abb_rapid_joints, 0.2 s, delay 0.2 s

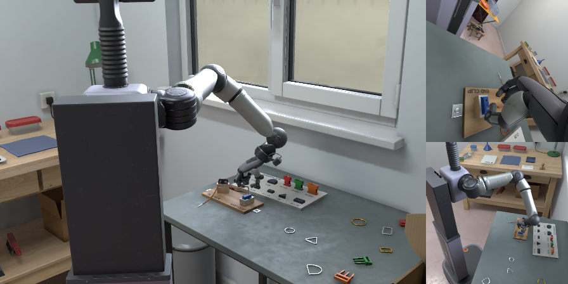R joints 101 17 -48 94 -106 81 -5, 308 -378 74, 0 0 -100, 10 99 0, 8, tips 14 25 90, 15 55 91, 5 36 62, -8 34 55. Torso joints 828. Base. Camera -1234 -214 742, 95 -3 -31, -4 -100 -2
MoveAbsJ [101.5,17.5,-48.2,94.2,-105.6,81.5,-4.8], vmax, fine, tool0;
g_MoveTo 8.1;
Set_thumb [14.3,24.7,89.6];
Set_index [14.6,54.8,90.6];
Set_middle [4.7,36.1,61.9];
Set_ring [-8.4,33.6,55.0];
Set_torso [828.4];
Set_base [0.0,0.0,0.0];

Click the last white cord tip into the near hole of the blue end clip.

MoveAbsJ [109.0,5.3,-45.9,109.7,-100.1,78.7,5.7], vmax, fine, tool0;
g_MoveTo 7.2;
Set_thumb [14.7,23.6,90.3];
Set_index [15.0,55.0,91.4];
Set_middle [4.8,37.0,62.8];
Set_ring [-8.4,33.6,55.9];
Set_base [0.0,0.3,0.0];
